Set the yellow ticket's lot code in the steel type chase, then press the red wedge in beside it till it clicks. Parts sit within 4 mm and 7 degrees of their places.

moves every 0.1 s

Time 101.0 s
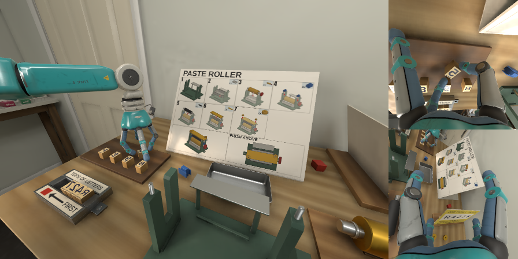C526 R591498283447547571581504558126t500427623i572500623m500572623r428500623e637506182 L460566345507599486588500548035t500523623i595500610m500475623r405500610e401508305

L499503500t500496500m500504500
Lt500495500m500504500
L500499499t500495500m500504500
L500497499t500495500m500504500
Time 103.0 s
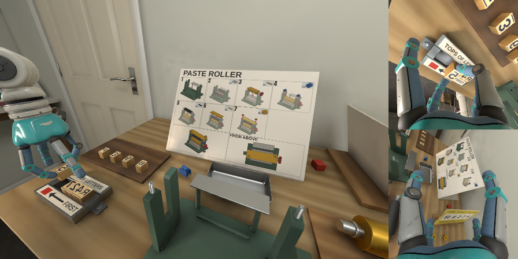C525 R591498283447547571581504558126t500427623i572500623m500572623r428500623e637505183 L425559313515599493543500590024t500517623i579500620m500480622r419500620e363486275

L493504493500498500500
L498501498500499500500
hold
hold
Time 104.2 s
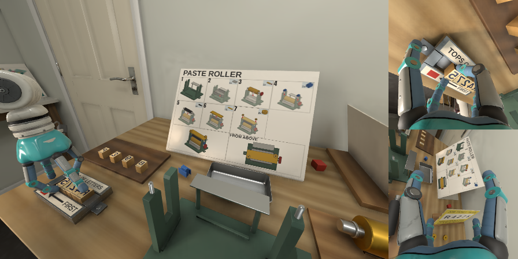C525 R591498283447547571581504558126t500427623i572500623m500572623r428500623e637505183 L424567313515599493542500591024t500517623i575500622m500480622r419500620e363491274

hold
L500499500t500497499m500505499r498500499
L500498500t500501500m500501500r499500500
Lt500502500m500499500
Lt500503500m500498500
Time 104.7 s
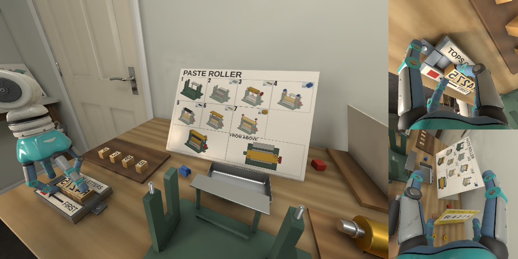C526 R591498283447547571581504558126t500427623i572500623m500572623r428500623e637505183 L424567313515599493542500591026t500519623i575500622m500479623r419500620e363491274

Lt500503500m500496500
L500498499t500508500i506500497m500493500r496500497
L500492499t500508500i512500494m500495500r491500494
L500484500i513500492r489500492
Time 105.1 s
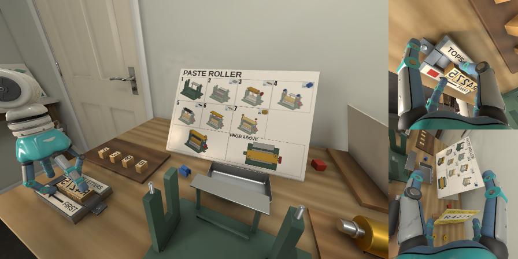C526 R591498283447547571581504558126t500427623i572500623m500572623r428500623e637505183 L425566312515599493542500591038t500525623i580500620m500474623r416500618e363490274

L501478500501497500500i511500493m500498500
L504475501502492500500r495500496
L513472504502485500500i505500496
L523471507503479499500i505500496
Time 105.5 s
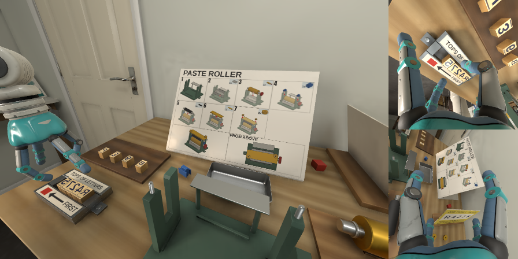C525 R591498283447547571581504558126t500427623i572500623m500572623r428500623e637505183 L427556313515599497531498595043t500528623i589500615m500472623r409500613e362484275

L535475511505473498500r497500497
L543480513506468497500r497500497
L546485514505464496500i503500497r497500497
L544490513505463494500i503500497
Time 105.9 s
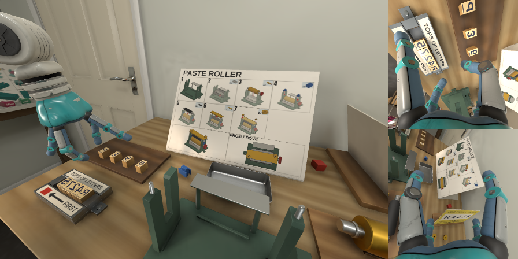C525 R591498283447547571581504558126t500427623i572500623m500572623r428500623e637505183 L444547319517598512485490598043t500528623i591500613m500472623r409500613e369494283

L543493513504464492500
L543494513503464491500
L544495513503464490500
L544495513502465488500
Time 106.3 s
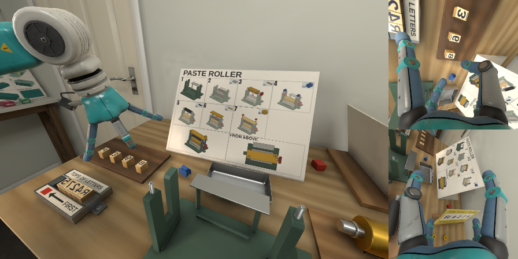C526 R591498283447547571581504558126t500427623i572500623m500572623r428500623e637505182 L464545325519594527435491576043t500528623i590500614m500472623r409500613e385509294

L545495513501466486500
L547495514500466485500
L548494514500469485500
L547494514499473485500
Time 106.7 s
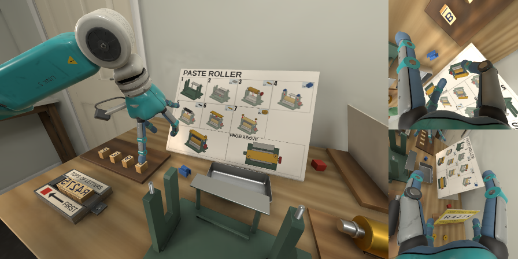C526 R591498283447547571581504558126t500427623i572500623m500572623r428500623e637505182 L481543331523590537409506541043t500528623i590500614m500472623r409500613e405521299

L538495511499481488500
L526496508500489493500
L513498504500495497500
hold
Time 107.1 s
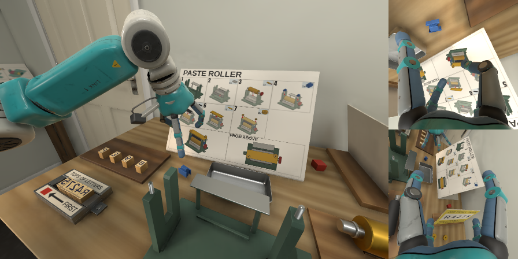C526 R591498283447547571581504558126t500427623i572500623m500572623r428500623e637505182 L496542336526587542404521517043t500528623i590500614m500472623r409500613e418524301

L499499499
hold
hold
hold
B500500497
